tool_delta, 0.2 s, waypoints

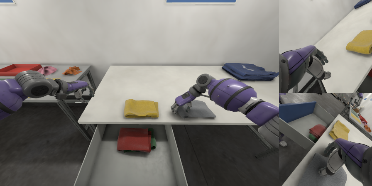R 264 467 374, 16 99 0, -99 16 -3, 58, tips 15 10 124, 24 83 126, 6 83 125, -10 40 66. L -278 347 371, 6 99 16, -34 17 -93, 32, tips 15 -23 124, 23 -70 126, 6 -71 125, -10 -40 66. Base. Head 0 40. Camera 1290, 0 65 76, 100 0 0

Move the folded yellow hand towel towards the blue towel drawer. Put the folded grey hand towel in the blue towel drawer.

R500498501500500500495t500503500i500498500m500498500r500500499 L500500500500500500501t500500500i500500500m500500500r500500499 B500500500
